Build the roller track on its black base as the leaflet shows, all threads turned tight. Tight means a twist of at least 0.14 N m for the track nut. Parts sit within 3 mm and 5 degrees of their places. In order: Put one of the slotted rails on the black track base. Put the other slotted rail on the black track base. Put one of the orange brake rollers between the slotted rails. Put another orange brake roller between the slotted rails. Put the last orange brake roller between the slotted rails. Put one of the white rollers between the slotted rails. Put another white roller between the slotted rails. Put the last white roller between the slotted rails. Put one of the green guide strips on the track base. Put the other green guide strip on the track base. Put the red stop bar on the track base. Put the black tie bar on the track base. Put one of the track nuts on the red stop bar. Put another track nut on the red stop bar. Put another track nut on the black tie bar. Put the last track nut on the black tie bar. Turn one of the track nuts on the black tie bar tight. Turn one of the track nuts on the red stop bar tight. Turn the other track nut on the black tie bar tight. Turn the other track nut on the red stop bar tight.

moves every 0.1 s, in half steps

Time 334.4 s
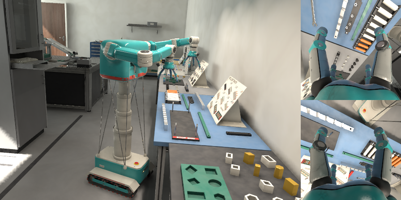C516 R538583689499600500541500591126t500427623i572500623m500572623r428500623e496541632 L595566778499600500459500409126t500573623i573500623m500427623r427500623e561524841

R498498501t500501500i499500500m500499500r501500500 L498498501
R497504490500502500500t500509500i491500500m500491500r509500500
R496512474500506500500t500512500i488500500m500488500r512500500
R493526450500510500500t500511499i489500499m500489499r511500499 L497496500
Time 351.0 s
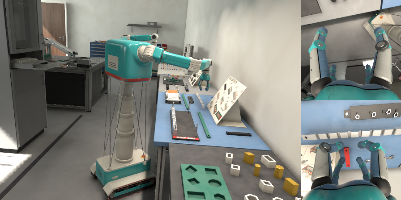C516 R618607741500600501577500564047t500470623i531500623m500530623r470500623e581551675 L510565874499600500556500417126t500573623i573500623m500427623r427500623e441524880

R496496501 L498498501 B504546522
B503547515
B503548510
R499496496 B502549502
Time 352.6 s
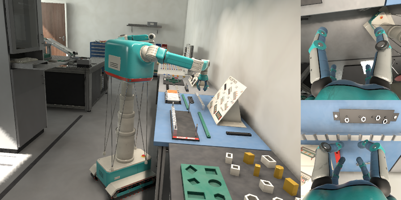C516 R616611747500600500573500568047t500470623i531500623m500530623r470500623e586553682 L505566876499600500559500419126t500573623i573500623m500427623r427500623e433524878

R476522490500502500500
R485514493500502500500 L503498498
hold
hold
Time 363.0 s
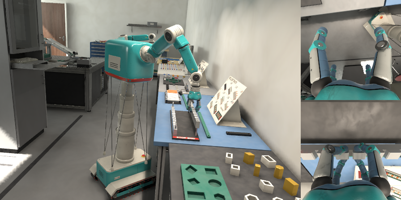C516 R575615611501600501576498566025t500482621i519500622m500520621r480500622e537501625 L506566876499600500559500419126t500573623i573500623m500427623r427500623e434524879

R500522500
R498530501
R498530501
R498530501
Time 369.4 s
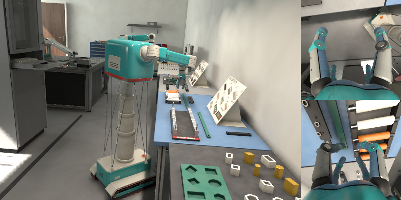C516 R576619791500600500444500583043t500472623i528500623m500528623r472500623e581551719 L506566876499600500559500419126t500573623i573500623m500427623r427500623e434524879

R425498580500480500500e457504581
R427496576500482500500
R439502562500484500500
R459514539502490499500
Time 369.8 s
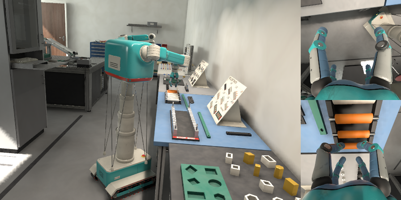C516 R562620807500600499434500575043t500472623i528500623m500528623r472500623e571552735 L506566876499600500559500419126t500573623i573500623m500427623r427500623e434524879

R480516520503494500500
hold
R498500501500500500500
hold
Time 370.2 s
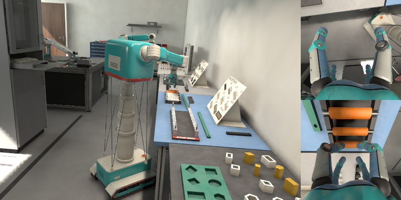C516 R561622808499600500433500574043t500472623i528500623m500528623r472500623e569554738 L506566876499600500559500419126t500573623i573500623m500427623r427500623e434524879

hold
R500510497
R500524497
R499532496500502500500
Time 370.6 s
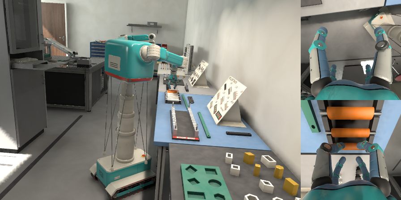C516 R561625808500600500433500574043t500472623i528500623m500528623r472500623e568555738 L506566876499600500559500419126t500573623i573500623m500427623r427500623e434524879

R500532497
R499530498
R499524498t500503500i496500500m500496500r503500500
R499516498t500504500i495500500
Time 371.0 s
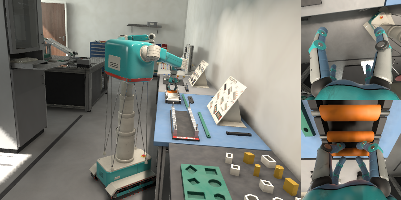C516 R561632808499600500434500575040t500474623i526500623m500527623r473500623e566559738 L506566876499600500559500419126t500573623i573500623m500427623r427500623e434524879

R499508498t500504500i495500500m500496500r504500500
Rt500504500m500496500r504500500
hold
Rt500504498i492500497m500493497r506500498
Rt500509496i484500493m500485493r514500494
Rt500512494i481500491m500481491r518500492
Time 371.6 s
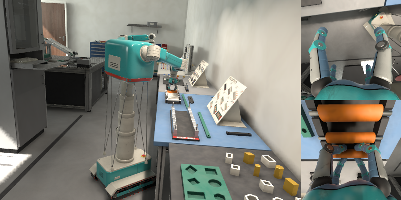C516 R561633808500600500434500575030t500479622i521500622m500522622r478500622e566560739 L506566876499600500559500419126t500573623i573500623m500427623r427500623e434524879

Rt500508497i487500494m500487495r512500495
Rt500507497
Rm500488495
Rr510500496
hold
R499494498
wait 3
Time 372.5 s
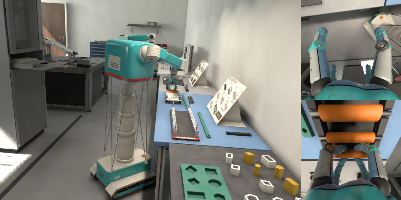C516 R561632808499600500434500575029t500479622i521500622m500522622r478500622e566560738 L506566876499600500559500419126t500573623i573500623m500427623r427500623e434524879

R499476498
R499452498t500506497i488500495m500489495
R500424497e521456492
R503408490t500507497i487500494m500488495r511500495e528444487
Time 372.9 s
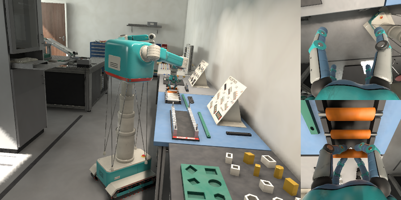C516 R561624808500600500434500575029t500479622i521500622m500522622r478500622e569555738 L506566876499600500559500419126t500573623i573500623m500427623r427500623e434524879

R512406469t500509497i484500493m500485494r514500494
R520416446t500511495i481500491m500482492r517500492
R529442424t500512495i481500490m500481491r518500492
R534468411t500511495i482500491m500482492r516500492
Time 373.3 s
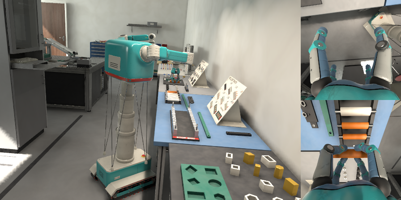C516 R566607797500600500434500575028t500480622i520500622m500521622r478500622e578545727 L506566876499600500559500419126t500573623i573500623m500427623r427500623e434524879

R537486401500500500500t500510495i483500491m500483492r515500493
R538492400t500509496i484500492m500484493r514500494
R538496400m500485493
R536498400i485500493e521484400
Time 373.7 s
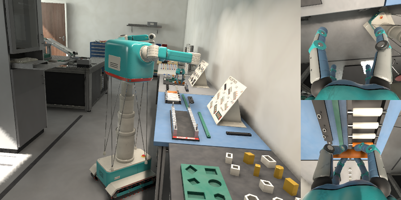C516 R574606776500600501434499575028t500480622i520500622m500521622r478500622e586544705 L506566876499600500559500419126t500573623i573500623m500427623r427500623e434524879

R533498399t500508496r513500494
R529498397m500486494
R525496395
R522496395
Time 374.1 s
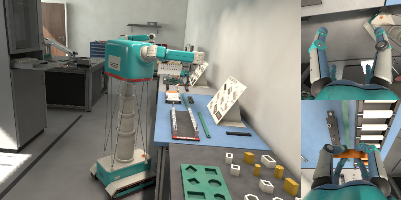C516 R580606754500600500434499575029t500479622i520500622m500522622r478500622e588541683 L506566876499600500559500419126t500573623i573500623m500427623r427500623e434524879

R519496394t500509496i484500492m500484493r515500493
R515496395
R511496393
R507498391
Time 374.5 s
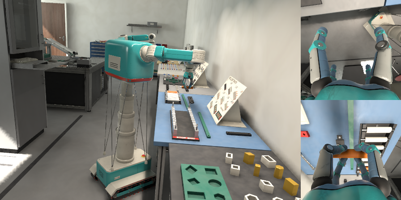C516 R584605731499600500434499575029t500479622i520500622m500521622r478500622e583536661 L506566876499600500559500419126t500573623i573500623m500427623r427500623e434524879

R503498392502502499500
R498496392
R497496394
R494496393
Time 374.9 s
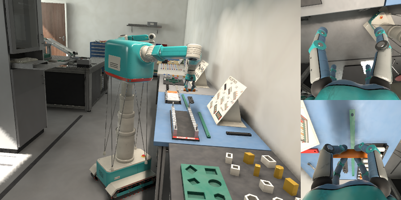C516 R584605708500600502434499576029t500479622i520500622m500521622r478500622e571527641 L506566876499600500559500419126t500573623i573500623m500427623r427500623e434524879

R490498391
R485498392
R481498393497500500500
R477496393
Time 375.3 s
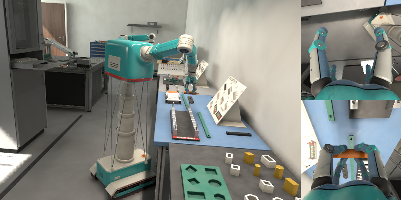C516 R581605685500600501435499576029t500479622i520500622m500521622r478500622e555514629 L506566876499600500559500419126t500573623i573500623m500427623r427500623e434524879

R473496396
R471496395e423448479
R466498396
R463498398498498501500
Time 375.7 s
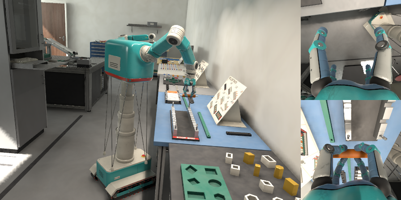C516 R574605663500600502435499576029t500479622i520500622m500521622r478500622e538502625 L506566876499600500559500419126t500573623i573500623m500427623r427500623e434524879

R460498398
R460498401
R459506406
R463516416e468492496
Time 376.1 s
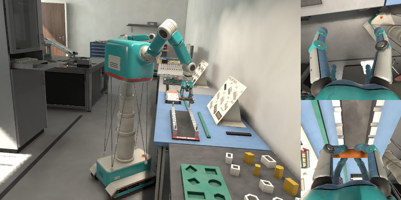C516 R566606642500600501435499576029t500479622i520500622m500521622r478500622e527495625 L506566876499600500559500419126t500573623i573500623m500427623r427500623e434524879

R473526436
R484532457
R490538475
R494542485
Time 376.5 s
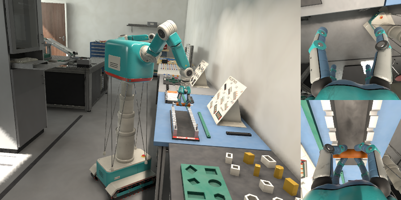C516 R562613632500600501435499576029t500479622i520500622m500521622r478500622e527497624 L506566876499600500559500419126t500573623i573500623m500427623r427500623e434524879

R496540491
R496534495
R499520498
hold
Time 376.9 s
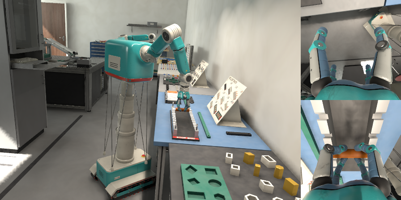C516 R561621631500600501435499576029t500479622i520500622m500521622r478500622e534501624 L506566876499600500559500419126t500573623i573500623m500427623r427500623e434524879

hold
hold
R500506503
R501516504
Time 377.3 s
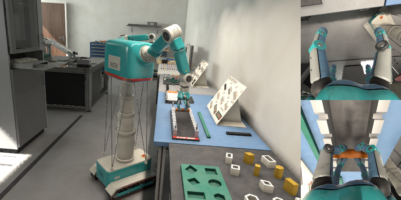C516 R561621631500600501435499576029t500479622i520500622m500521622r478500622e535502624 L506566876499600500559500419126t500573623i573500623m500427623r427500623e434524879

R500520503
R498520501
R498518501
R500516500
